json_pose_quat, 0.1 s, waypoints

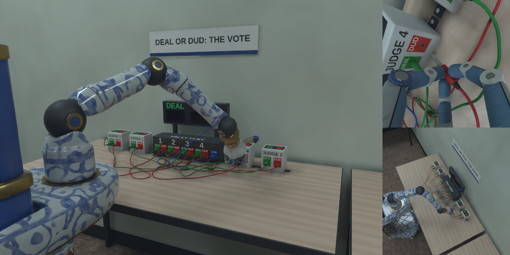R 655 -327 58, 67 1 -74, -74 -2 -67, 9, tips 0 -11 143, 12 5 144, -12 4 144. Base. Camera -574 -703 489, 88 43 -21, 43 -90 -2
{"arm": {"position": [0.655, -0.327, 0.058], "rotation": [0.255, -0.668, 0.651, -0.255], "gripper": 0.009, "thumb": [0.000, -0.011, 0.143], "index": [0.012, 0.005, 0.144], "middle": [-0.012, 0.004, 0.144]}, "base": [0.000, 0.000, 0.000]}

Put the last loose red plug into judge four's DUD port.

{"arm": {"position": [0.667, -0.326, 0.051], "rotation": [0.259, -0.669, 0.647, -0.260], "gripper": 0.000, "thumb": [0.000, -0.011, 0.144], "index": [0.002, 0.004, 0.139], "middle": [-0.001, 0.003, 0.139]}, "base": [0.000, 0.000, -0.001]}
